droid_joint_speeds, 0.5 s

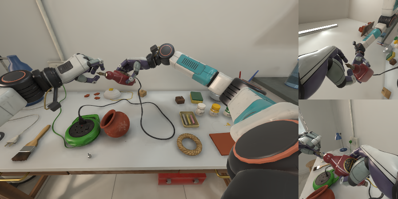R joints 39 70 -16 93 118 -53 8, 574 -335 976, 8 78 -62, 98 6 20, 66, tips 15 11 123, 19 93 122, 3 92 123, -14 93 120, -28 100 99. L joints 82 8 -68 70 -28 40 78, 568 -244 1024, 16 -87 -48, 39 50 -77, 10, tips 18 -27 104, 18 -68 106, 6 -36 87, -8 -31 79, -18 -32 70. Torso joints 278. Camera 140 -63 1201, 57 -59 -58, -72 -70 0

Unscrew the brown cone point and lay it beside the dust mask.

[0.00, 0.00, 0.00, 0.00, 0.00, 0.00, 0.00, 0.45, 0.000, 0.000, 0.000, 0.000, 0.000, 0.000, 0.000, 0.000, 0.000, 0.000, 0.000, 0.000, 0.000, 0.000, 0.000, 0.51, -0.38, -0.23, -0.81, -0.19, 1.18, -1.34, 0.90, 0.000, 0.000, 0.000, 0.000, 0.000, 0.000, 0.000, 0.000, 0.000, 0.000, 0.000, 0.000, 0.000, 0.000, 0.000, 0.000]
